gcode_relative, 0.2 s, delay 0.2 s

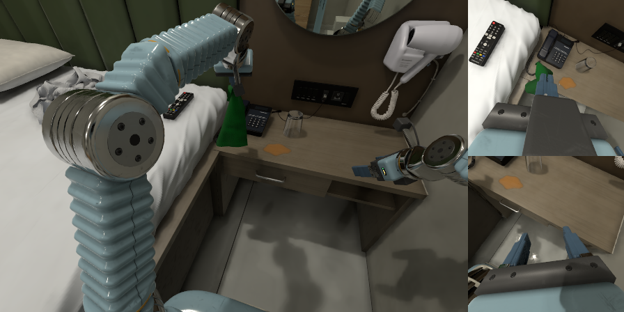R 571 -200 158, 61 28 -74, 58 -79 18, 66. L 657 216 308, 63 15 -76, 26 -97 2, 2. Camera 52 25 592, 70 22 -68, 31 -95 0

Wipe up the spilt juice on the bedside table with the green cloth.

T2 G91 G1 X27.3 Y-31.8 Z-14.7 A1.0 B-1.6 C-7.4 S0.0
